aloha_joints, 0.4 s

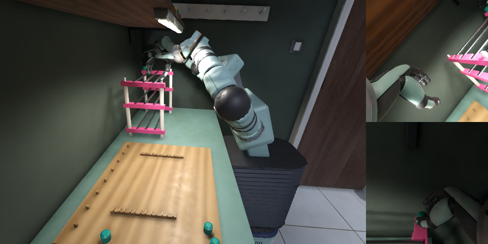R joints 137 70 -78 40 126 -88 63, 734 -371 364, 26 47 -84, 91 -41 4, 32, tips 12 17 105, 18 62 106, 3 62 105. L joints 154 84 -77 111 113 -93 83, 541 169 385, 42 -7 -90, -89 16 -43, 40, tips 13 -11 105, 17 -64 105, 4 -65 106. Torso joints 72. Base. Camera 391 875 512, 4 -90 -42, -100 -6 4
[2.684, 1.464, -1.346, 1.935, 1.980, -1.628, 1.449, 0.50, 0.013, -0.011, 0.105, 0.017, -0.064, 0.105, 0.004, -0.065, 0.106, 2.398, 1.224, -1.361, 0.696, 2.194, -1.544, 1.099, 0.40, 0.012, 0.017, 0.105, 0.018, 0.062, 0.106, 0.003, 0.062, 0.105, 0.072, 0.000, 0.000, 0.000]

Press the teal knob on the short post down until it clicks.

[2.684, 1.464, -1.346, 1.934, 1.980, -1.628, 1.448, 0.50, 0.013, -0.011, 0.104, 0.018, -0.065, 0.106, 0.004, -0.065, 0.105, 2.385, 1.276, -1.349, 0.860, 2.060, -1.466, 0.914, 0.21, 0.013, 0.025, 0.105, 0.018, 0.051, 0.106, 0.003, 0.054, 0.105, 0.072, 0.000, 0.000, 0.000]
